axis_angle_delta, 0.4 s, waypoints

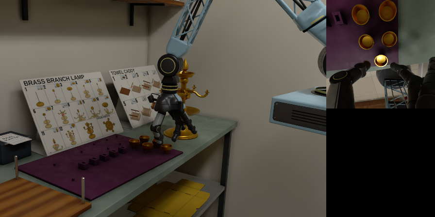R 555 256 73, -1 0 -100, -1 -100 0, 53, tips 0 -40 176, 30 125 157, 0 37 178, -30 123 158. Camera -275 1194 476, 66 -72 -23, -73 -68 5

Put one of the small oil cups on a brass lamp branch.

position: 0.4 -0.1 -2.7; rotation: 0.20 -0.28 -0.94 0.6; gripper: 5.4; thumb: 0.0 0.0 0.0; index: 0.0 0.0 0.0; middle: 0.0 0.1 0.0; ring: 0.0 0.2 -0.2
